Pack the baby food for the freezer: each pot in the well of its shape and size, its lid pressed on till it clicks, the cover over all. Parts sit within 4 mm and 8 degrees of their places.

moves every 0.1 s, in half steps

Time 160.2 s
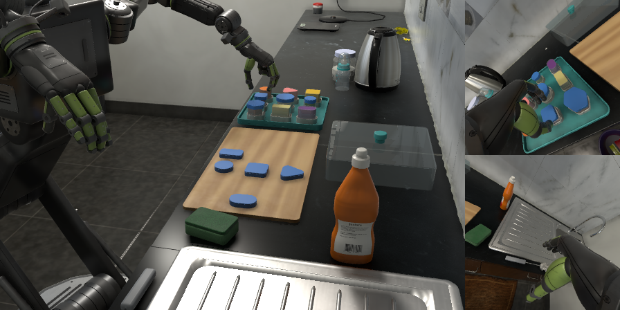C525 R438574437501600500586499449096t515488623i521606624m504606625r487607622l472604602e356570433 L519625647501600501403501523043t514482624i524424625m506424625r490460563l479460557e430554684

L474482399t501513500i500487500m500487500r500500502
L471492391l500500501
L470498389t500507500r500500501l500500501
L470500389r500500501
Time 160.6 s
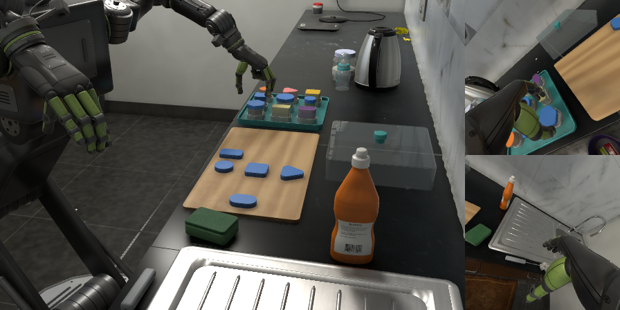C525 R437575436501600500586500449096t515488623i521606624m504606625r487607622l472604602e356570433 L513623625501600501403501523068t515495624i524412625m506412625r490460565l478460558e437556683

L470500389
L470498389l501501501
L470500389500502502500
L470500389
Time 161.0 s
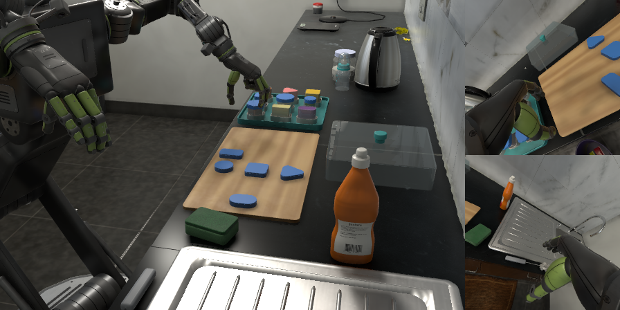C525 R437575436501600500586500449096t515488623i521606624m504606625r487607622l472604602e356570433 L507623601501600501403500523069t515495624i524412625m506411625r490460566l479461560e454563677

L470502389
L469506391
L469520395e594548408
L472534401
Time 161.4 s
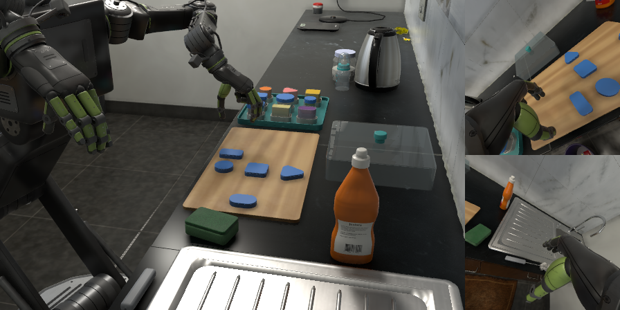C525 R438575436501600500586500449096t515488623i521606624m504606625r487607622l472604602e356570433 L501625577500600501403500523069t515495624i524411625m506411625r490460566l479461560e476574660

L478540416
L481540436
L486534460
L491526477
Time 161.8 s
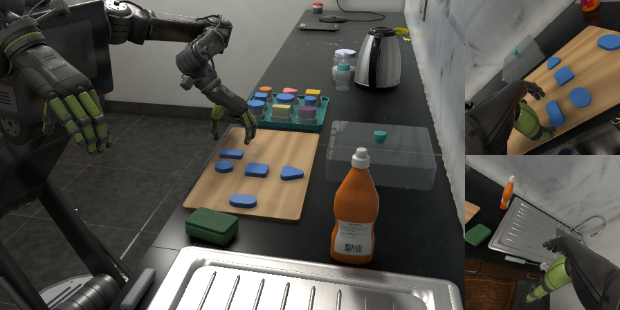C525 R438575436501600500586500449096t515488623i521606624m504606625r487607622l472604602e356570433 L497634563500600501403500523069t515495624i524411625m506411625r490460566l479461560e485583644

L495514491
hold
hold
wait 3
L499498504
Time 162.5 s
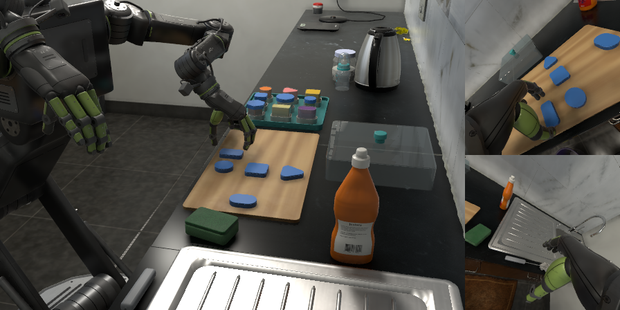C525 R438575436501600500586500449096t515488623i521606624m504606625r487607622l472604602e356570433 L497636561500600501403500524069t515495624i524411625m506411625r490460566l479461560e486585642

hold
L499498504
hold
hold
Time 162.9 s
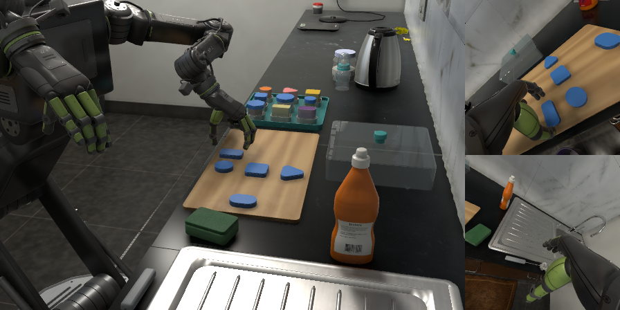C525 R438575436501600500586500449096t515488623i521606624m504606625r487607622l472604602e356570433 L497636562500600501403500524069t515495624i524411625m506411625r490460566l479461560e485584643

L498508502498502500500
L498516502
L498522502
L500524500
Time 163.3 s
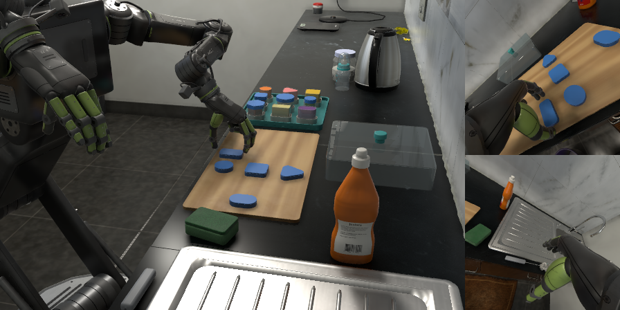C525 R438575436501600500586500449096t515488623i521606624m504606625r487607622l472604602e356570433 L497639562500600500403500524069t515495624i524411625m506411625r490460566l479461560e485586644

L498522500
L498514502
L498508502
hold
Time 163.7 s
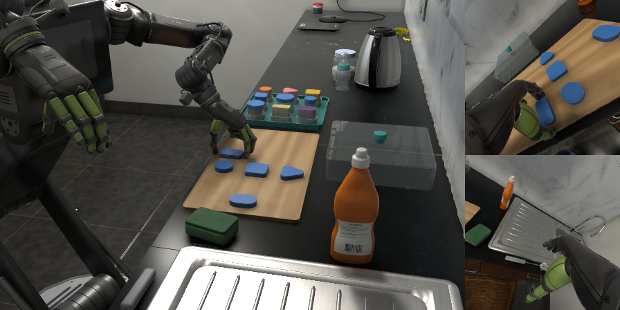C525 R438575436501600500586500449096t515488623i521606624m504606625r487607622l472604602e356570433 L497642562500600500403500525069t515495624i524411625m506412625r490460566l479461560e484587644

hold
Lt500493500i500507500m500506500
Lt500496500i500502500m500501500
Lt500486500i500507500m500507500r500500498l500499498
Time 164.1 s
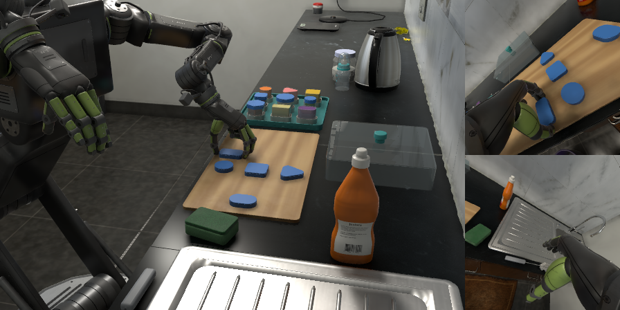C525 R438575436501600500586500449096t515488623i521606624m504606625r487607622l472604602e356570433 L497642562501600500403501525062t515492624i524415625m506414625r490460566l479461560e484587644

Lt501475497i499512499m500512498r500500497l500500497
L498496502t502467494i499517499m500517498r500500497l501500497
L501474504r500500497l501500497e505482503
L505446509t502468493i499518498m499517497r500500497
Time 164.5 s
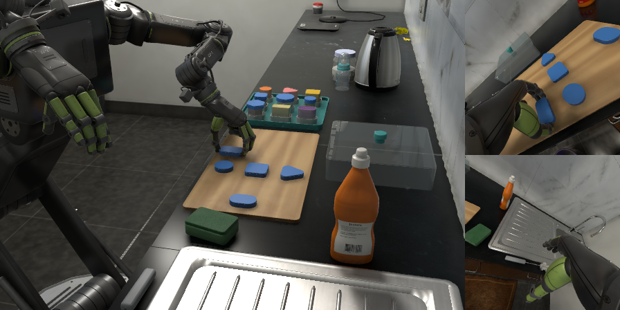C525 R438575436501600500586500449096t515488623i521606624m504606625r487607622l472604602e356571433 L497639562500600500403500525056t515488624i524417626m507417625r490460562l479461556e485586644

L516432530r500500497l500500498
L530432556r500500497l500500498
L541442575l500499498
L546454584r500499497l500499498
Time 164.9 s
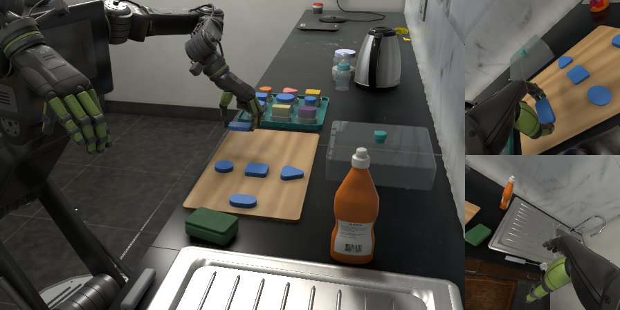C525 R437575436501600500586500449096t515488623i521606624m504606625r487607622l472604602e356571433 L504626574500600500403500524055t515488624i524418625m506417625r490460559l479460553e479576655

L551470588
L553484592
L553492594500498500500t503468493r499499499l500499499
L551496592
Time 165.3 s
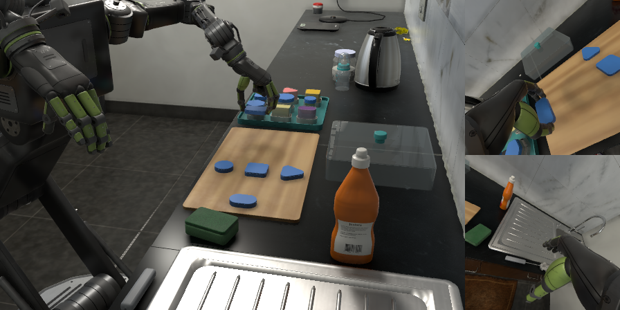C525 R438575436501600500586500449096t515488623i521606624m504606625r487607622l472604602e356571433 L515623594500600500403500524055t515488624i524418625m506417625r490459557l478459552e465569670

L551498592
L553498594r500498499l500499499
L553498594
L551498590
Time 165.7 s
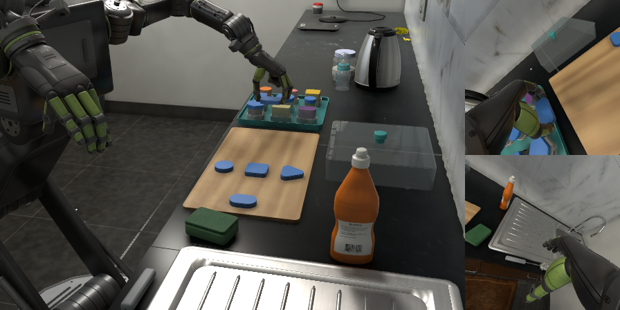C525 R438575436501600500586500449096t515488623i521606624m504606625r487607622l472604602e356571433 L527623614500600500403500524055t515488625i524418625m506417625r490457556l478458551e455564676

L543498577e479496511
L535500562
L524506543
L514510528
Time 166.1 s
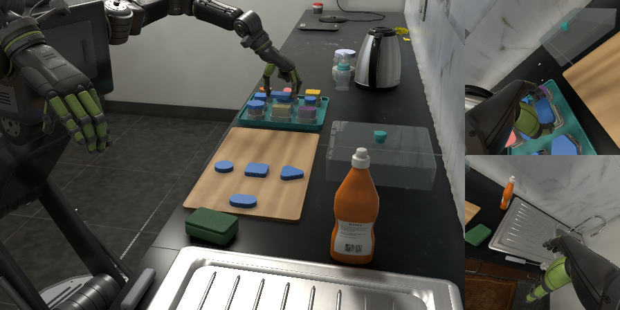C525 R438575436501600500586500449096t515488623i521606624m504606625r487607622l472604602e356571433 L534624626500600500403500524055t515488625i524418625m506417625r490457556l478458551e451563678

L506508513
L501502504502498500500
hold
hold
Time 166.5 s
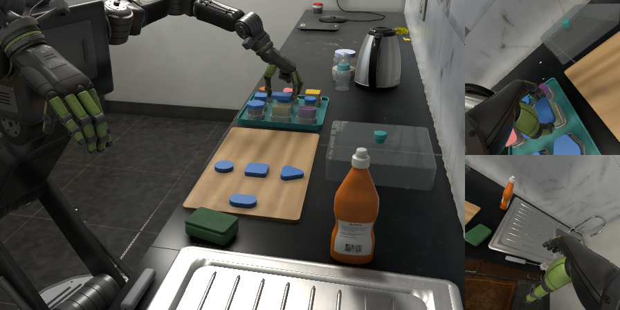C525 R438575436501600500586500449096t515488623i521606624m504606625r487607622l472604602e356571433 L535625627500600501403500523055t515488625i524418625m506417625r490457556l478458551e452563678

hold
hold
L498498498
L497498496
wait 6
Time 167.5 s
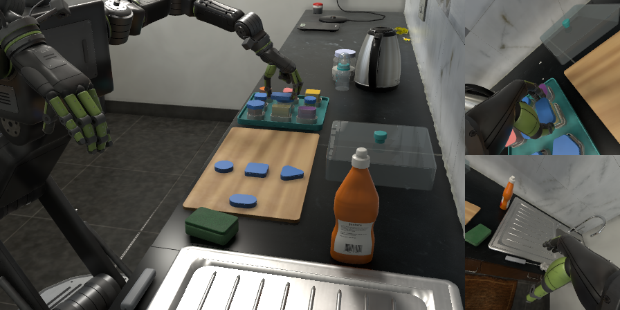C525 R438575436501600500586500449096t515488623i521606624m504606625r487607622l472604602e356571433 L534625627500600501403500523055t515488625i524418625m506417625r490457556l478458551e452563678

L498518502500506498500
L498536502499510496500
L498532502
L500516500
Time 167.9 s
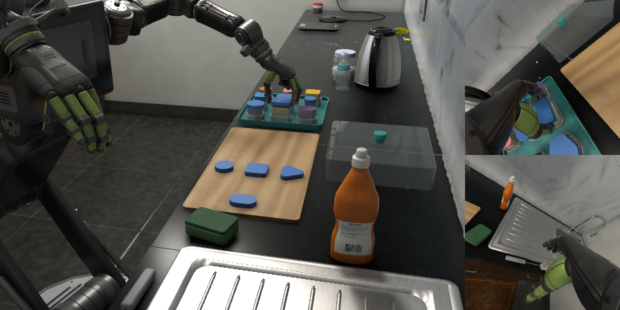C525 R438575436501600500586500449096t515488623i521606624m504606625r487607622l472604602e356571433 L534631627501600501404501527055t515488625i524418625m506417625r490457556l478458550e452563678

L500510500500500500500t501468492i497517497m501516496
L498508500
L498504500
hold
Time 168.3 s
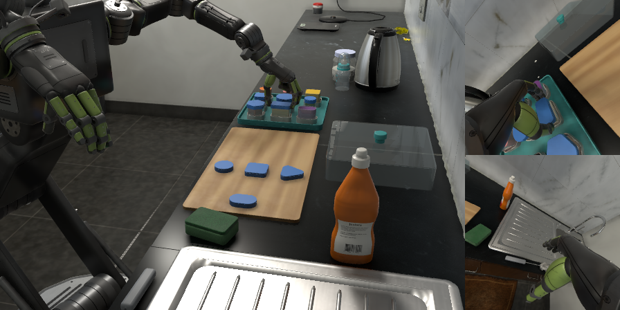C525 R438575436501600500586500449096t515488623i521606624m504606625r487607622l472604602e356571433 L535633627501600501404501527055t515488624i523418625m507417625r490457556l478458550e453563678

hold
hold
L498506500
L498514500
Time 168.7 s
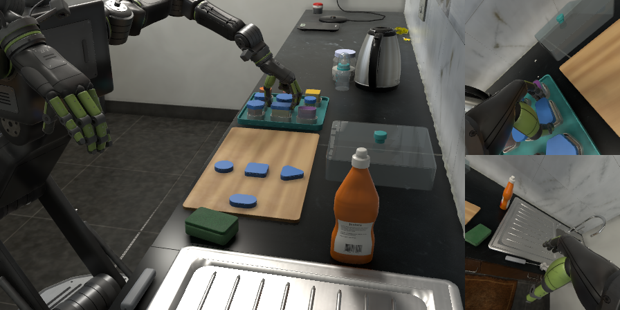C525 R438575436501600500586500449096t515488623i521606624m504606625r487607622l472604602e356571433 L535633627502600501404501527055t515488624i523418625m507418625r490457556l478458550e453563677

L498518500
L498520500
L498520500
hold
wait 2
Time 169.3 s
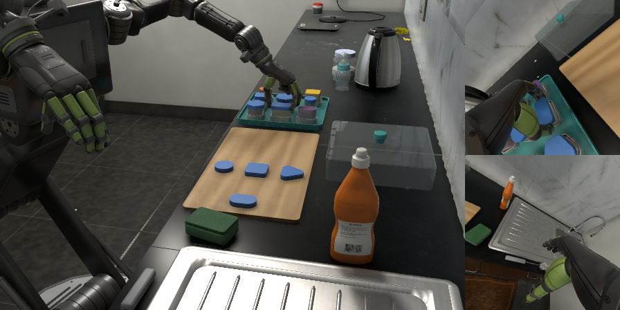C525 R437575436501600500586499449096t515488623i521606624m504606625r487607622l472604602e356571433 L535634627502600501404502527055t514488624i523419625m507418624r490457556l478458550e453563677

L498508502t502483498i500508499m500507499
L498500502t500499500i500500501m500501500
L498500502t500502500i500498500m500498500
Lt499504500i499497500m500497500
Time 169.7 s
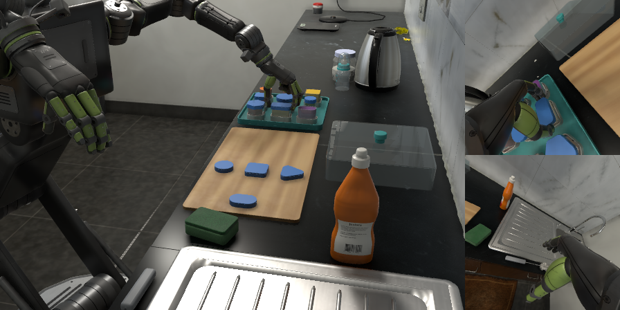C525 R438575436501600500586500449096t515488623i521606624m504606625r487607622l472604602e356571433 L535634627501600501404501527060t514491624i523416625m507416625r490457556l478458550e453563677

L496500501t500506500i500495500m500494500r500501502l500501501
Lt500504500i500495500r500500504l501503503
Lt501501500i501499500m500499500r500501505l500502504
L500492498m500502500r500503505l501502504
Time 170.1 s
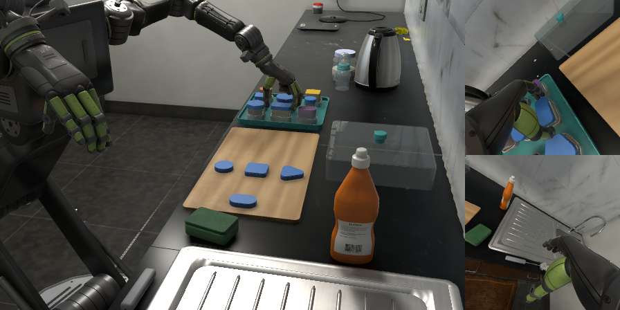C525 R438575436501600500586500449096t515488623i521606624m504606625r487607622l472604602e356571433 L534634627501600501404501527068t515495624i523412625m507412625r490458560l478460554e453563677

L500466498r500503504l501500505
L499442494r500502503
L497444464t500499500r500500502l500500503
L498460430t500498500i500501500r500499502l500500502
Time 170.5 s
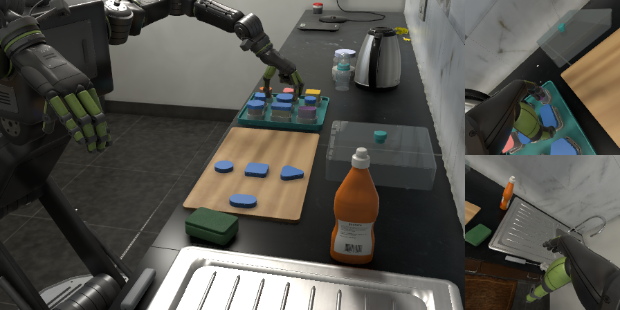C525 R437575437501600500586499449096t515488623i521606624m504606625r487607622l472604602e356571432 L534625622501600501404501527066t515494624i524413625m507413625r490460565l479461559e452563678

L499480405t500491500i500504500m499503500r500499501l500500501
L498492397t500497500i500503500r500500501
L498500395t500491500i500505500m500504500r500500499l500500499
L498498397500498500500t500502500i500501500m500500501r500500501l501500500
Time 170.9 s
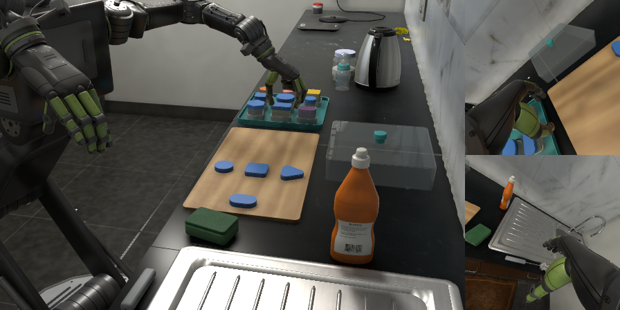C525 R438575436501600500586500449096t515488623i521606624m504606625r487607622l472604602e356571433 L534623600501600501404501527054t515486624i524418625m506417625r490460565l479461559e464569670

L498498397e567520444
L498498397i500498500r500500501l500500501e567518432
L498496397500498500500i500499500
L496500398
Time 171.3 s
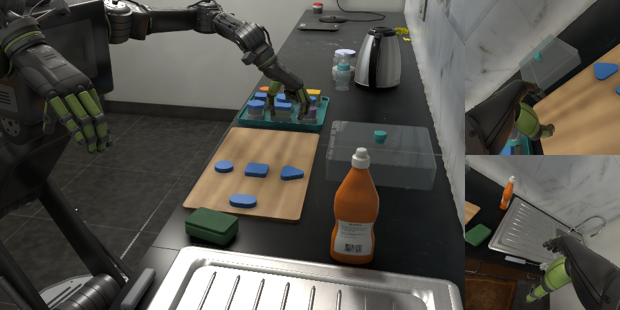C525 R438575436501600500586500449096t515488623i521606624m504606625r487607622l472604602e356570433 L534623578501600501403500526059t515490624i524416625m506416626r490460566l479461560e478574657

L496498398
L496498398
L496502398500498500500
L498508399e539512406
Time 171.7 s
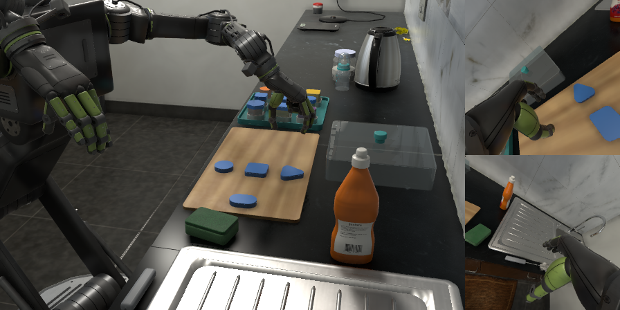C525 R438575436501600500586500449096t515488623i521606624m504606625r487607622l472604602e356570433 L534624555500600501403500525059t515490624i524416625m506416626r490460566l479461560e489578638

L497522404
L497534409
L497540424
L498536442498498500500
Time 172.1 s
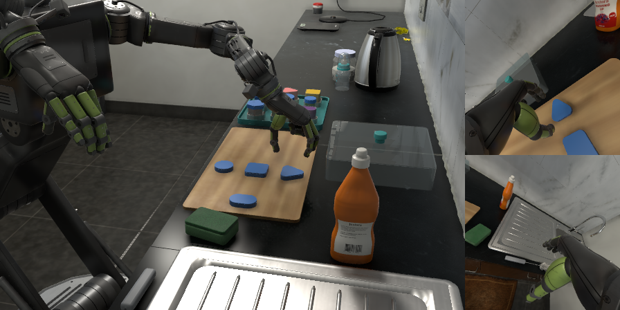C525 R438575436501600500586500449096t515488623i521606624m504606625r487607622l472604602e356571433 L534631537500600501403500524059t515490624i524416625m506416626r490460566l479461560e494582620

L497530462
L497524478
L499514492
hold
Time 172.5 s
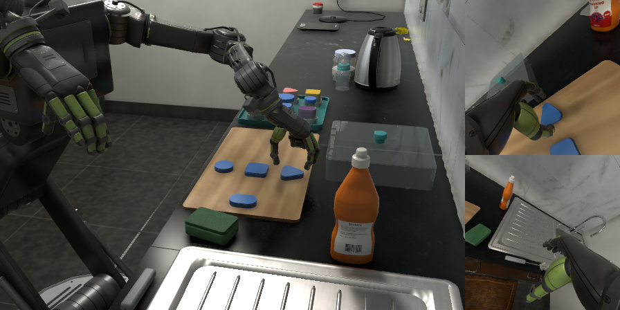C525 R437575436501600500586500449096t515488623i521606624m504606625r487607622l472604602e356571433 L534636532500600501403500524059t515490624i524416625m506416626r490460566l479461560e494585614

hold
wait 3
L501498504
L501496506
hold
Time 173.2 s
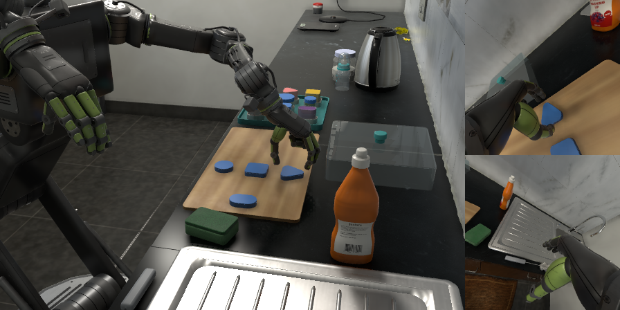C525 R438575436501600500586500449096t515488623i521606624m504606625r487607622l472604602e356571433 L534636533500600501403500524059t515490624i524416625m506416626r490460566l479461560e494586614

hold
hold
L498508502
L499518504
L499524504
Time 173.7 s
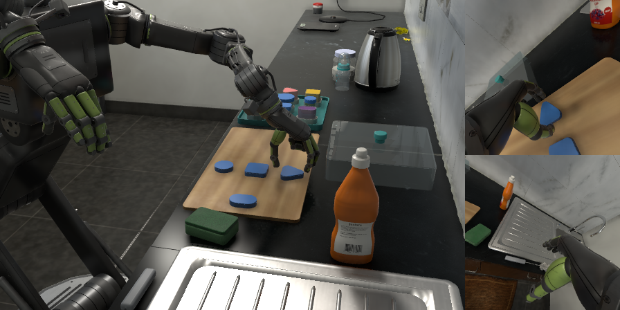C525 R437575436501600500586500449096t515488623i521606624m504606625r487607622l472604602e356571433 L534638533500600501403500524059t515490624i524416625m506416626r490460566l479461560e494586614

L501522504
L500520502
L498516502
hold
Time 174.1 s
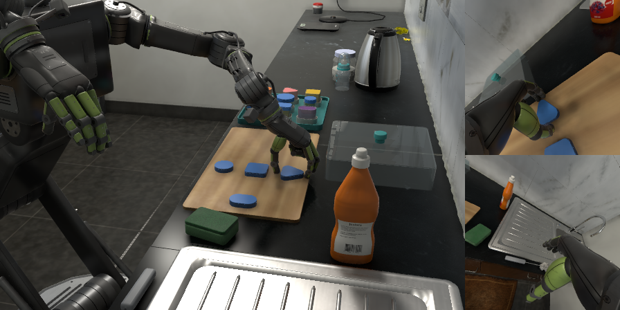C525 R438575436501600500586500449096t515488623i521606624m504606625r487607622l472604602e356571433 L534642533500600501403500524059t515490624i524416625m506416625r490460566l479461560e493589614

L498502502
hold
Lt500488500i500512500m500512500
Lt500495500i500502500m500502500
Lt501485499i499506500m500507499r500500498l500500498
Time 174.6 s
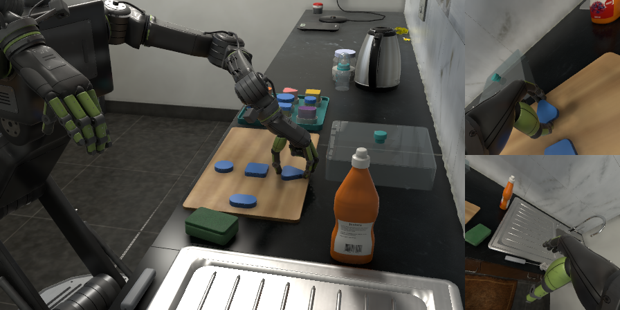C525 R438575436501600500586500449096t515488623i521606624m504606625r487607622l472604602e356571433 L534642533501600501403501524049t515485624i524422625m506420625r490460566l479461560e493589614

Lt502475495i499510498m500511497r500500497l501500497
Lt502469492i499516497m500515496r500500497
Lt502472493m500516496r500500497l501499497
L498486502t502470492i498516497m500518495r500500497e504486499
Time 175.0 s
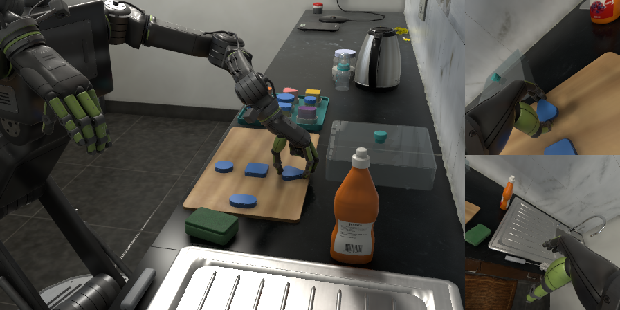C525 R437575436501600500586500449096t515488623i521606624m504606625r487607622l472604602e356571433 L534642533501600501403500524045t516481624i525423625m506420625r490460563l479460556e493589614

L499460504r500500497l500500498
L501436522m500518496r500500497l500500498
L503432552
L505436578500502500500m500517496r500499497l500499498
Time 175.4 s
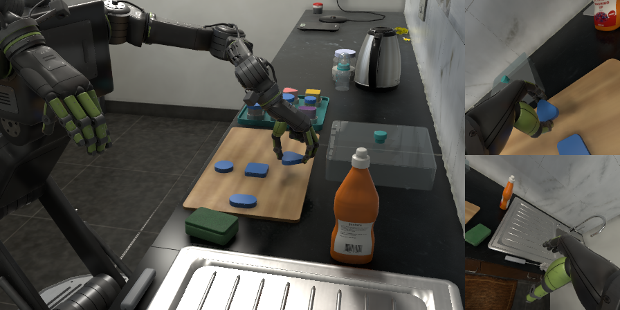C525 R438575436501600501586500449096t515488623i521606624m504606625r487607622l472604602e356571433 L535632538500600501403500524045t516482624i524424625m506421625r490460559l479460554e494583619

L507444592
L508460600
L508478604r499499499l500499498e471478585
L509492606e464476588
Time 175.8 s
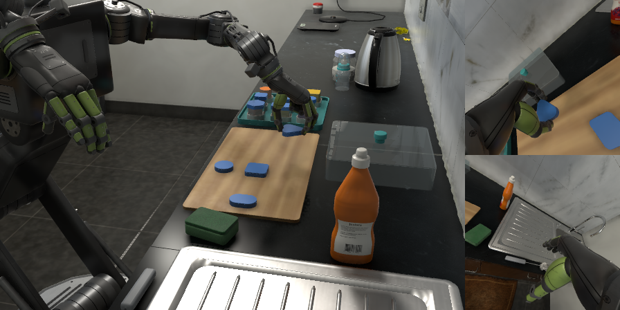C525 R438575436501600500586500449096t515488623i521606624m504606625r487607622l472604602e356571433 L536623559501600500403500525045t516482624i524424625m505421625r490459557l478459552e489578638

L509496606
L507496608t501469491r500498499
L507498608
L507498606
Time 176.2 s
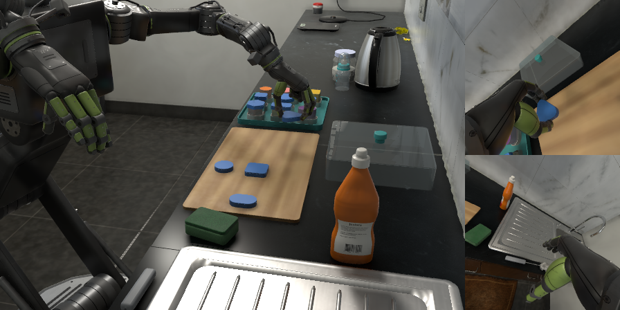C525 R438575436501600500586500449096t515488623i521606624m504606625r487607622l472604602e356571433 L538623581500600501403500525045t515482624i524424625m505421625r490457556l478458551e479574656

L509498606
L509498606
L509498606
L507498606
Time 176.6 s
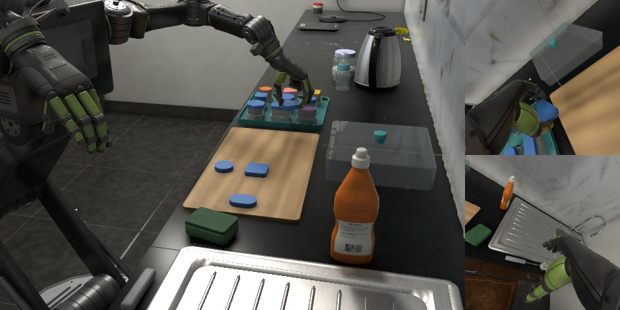C525 R438575436501600500586500449096t515488623i521606624m504606625r487607622l472604602e356571433 L540623604500600501403500525045t515482624i524424625m505421625r490457556l478458551e467569668

L507498606
L507498606
L507498606
L506496604500502500500
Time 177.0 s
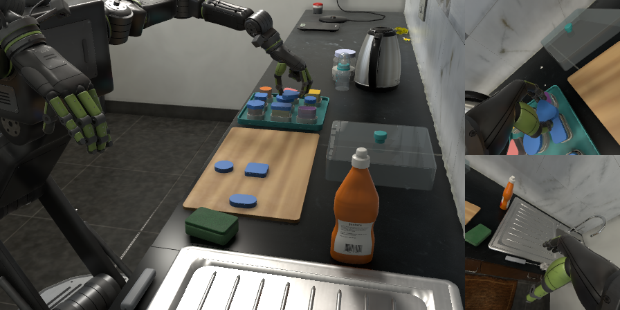C525 R438575436501600500586500449096t515488623i521606624m504606625r487607622l472604602e356571433 L542623627500600501403500525045t515482624i524424625m505421625r490457556l478458551e456564676

L507498606
L509498606
L508496604e477498511
L505498596502500500500
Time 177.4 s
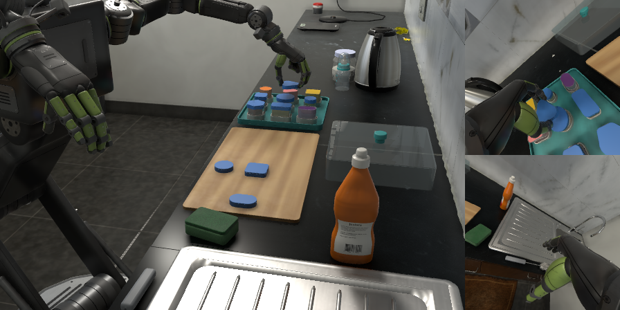C525 R438575436501600500586500449096t515488623i521606624m504606625r487607622l472604602e356571433 L544623650500600500403500525045t515482624i524424625m505421625r490457556l478458551e450562679

L505498582
L503504562
L504508540
L501508522
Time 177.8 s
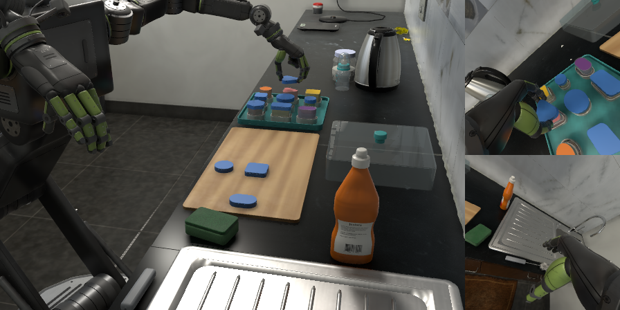C525 R438575437501600500586500449096t515488623i521606624m504606625r487607622l472604602e356571433 L545624663500600501403500525045t515482624i524424625m505421625r490457556l478458551e449562679

hold
hold
hold
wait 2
L497498496
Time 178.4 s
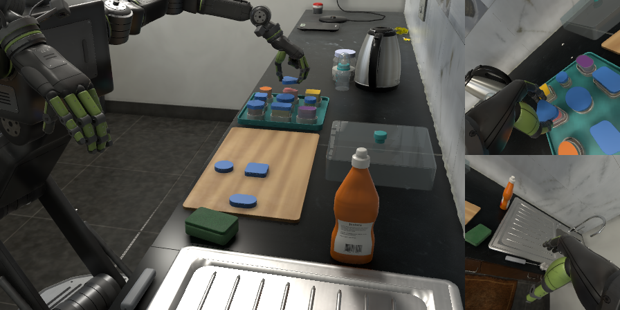C525 R438575437501600500586500449096t515488623i521606624m504606625r487607622l472604602e356571433 L545625665500600501403500525045t515482624i524424625m505421625r490457556l478458551e449562679

L497498494
hold
L498496498
hold
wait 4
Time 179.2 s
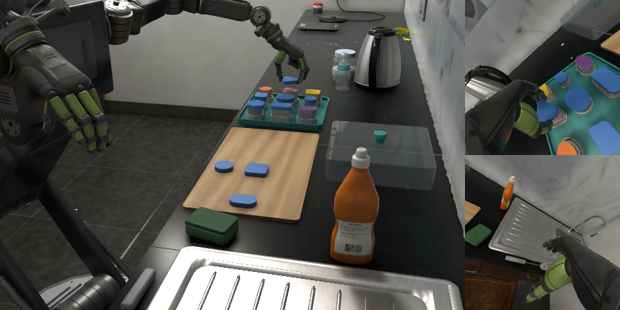C525 R438575437501600500586500449096t515488623i521606624m504606625r487607622l472604602e356571433 L545625664500600501403500525045t515482624i524424625m505421625r490457556l478458551e449562679

L500518502500504498500
L501536506500508498500
L501532504500506498500
L500518500
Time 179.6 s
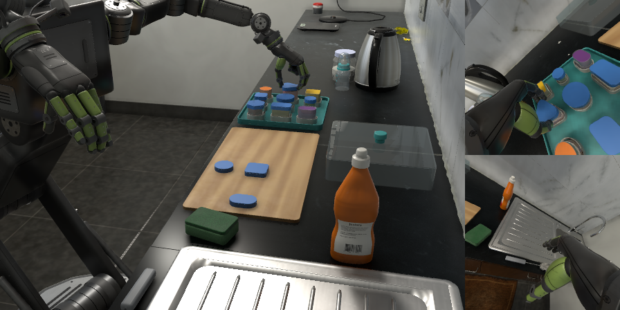C525 R438575437501600500586500449096t515488623i521606624m504606625r487607622l472604602e356571433 L545631665501600501404501529045t515482624i524424625m505421625r490457556l478458551e450563679

L498510498
L496506501
L498502500
hold
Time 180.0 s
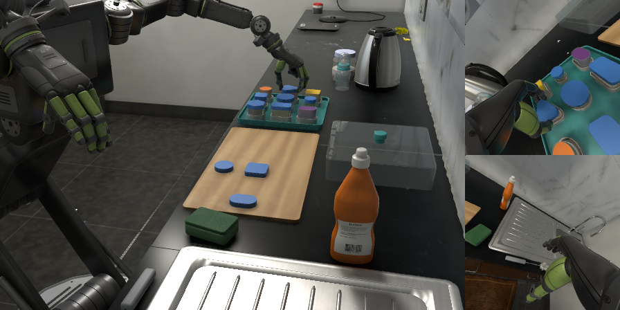C525 R438575436501600500586500449096t515488623i521606624m504606625r487607622l472604602e356571433 L545633665501600501404501529045t515482624i524424625m505421625r490457556l478458551e450563679

L498498498
hold
hold
L500506500
L500514500
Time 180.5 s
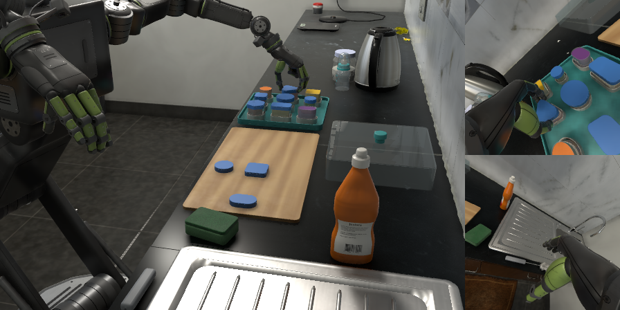C525 R438575436501600500586500449096t515488623i521606624m504606625r487607622l472604602e356571433 L545633665501600501404501529045t515482624i524424625m505421625r490457556l478458551e451563679

L498516498
L498520498
L498520498500502502500
L498518500
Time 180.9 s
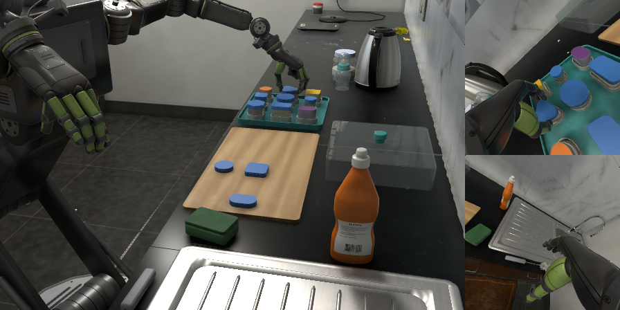C525 R437575436501600500586499449096t515488623i521606624m504606625r487607622l472604602e356571433 L545634665502600501404502529044t514482624i524424625m505421625r490457556l478458551e451563678

hold
hold
hold
L498508500t502472493i498513498m501516496
L498500500t501487498i499506500m501507499
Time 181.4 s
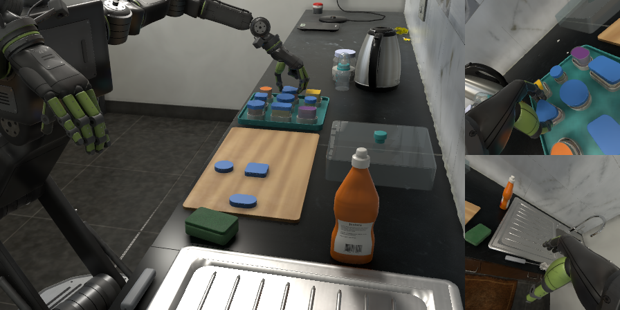C525 R437575436501600500586500449096t515488623i521606624m504606625r487607622l472604602e356571432 L545634665502600501404501529045t515482624i524424625m506420625r490457556l478458551e451563678

L498500500t500501500i500499500m499500500
Lt500503500i500498500m499498500
Lt500504500i500496500m500496500
Lt500506500i500495500m501495500r500501502l500501501
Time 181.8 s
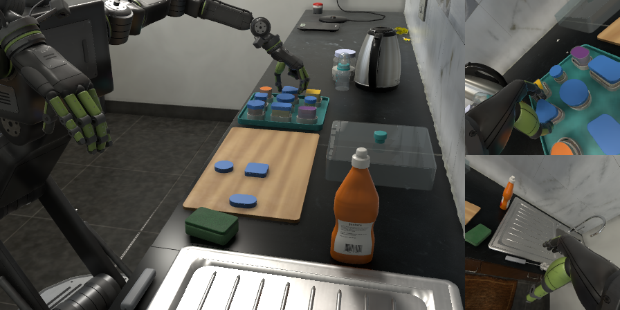C525 R438575436501600500586500449096t515488623i521606624m504606625r487607622l472604602e356571433 L545634665501600501404501529053t515486624i524420625m505417626r490457556l478458551e451563678

Lt500504500i499496500r500502506l501502505
L500492498i499499500m501501500r500501504l500501504
L500464498m500503500r500503504l500500504
L497440492i500501500m500503500r500502504l500501504
